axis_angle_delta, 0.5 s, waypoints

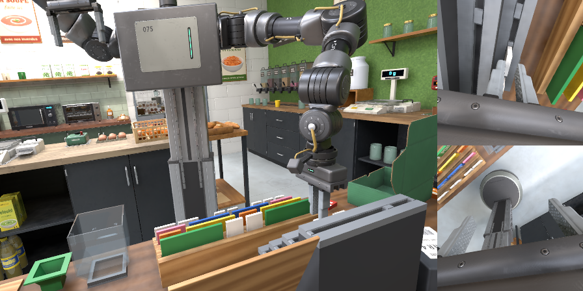R 332 -199 598, 0 0 -100, 0 -100 0, 110. L 512 384 144, 0 -1 -100, -93 -38 0, 17. Base. Camera 1046 184 447, -97 -4 -23, -2 100 -8

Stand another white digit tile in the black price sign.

right position: -0.1 0.0 0.0
left position: -17.8 -5.8 -1.6; rotation: 0.04 0.99 -0.11 0.2; gripper: 3.0
base: 0.0 0.0 0.0
